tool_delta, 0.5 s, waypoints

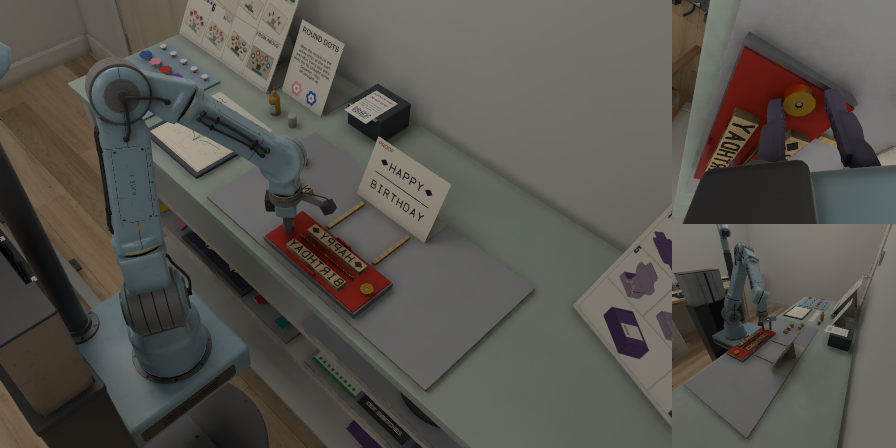R -101 1041 939, 1 100 0, 6 0 100, 33. Camera 1087, 0 74 67, 100 0 0

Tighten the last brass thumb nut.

R500498438500500500538
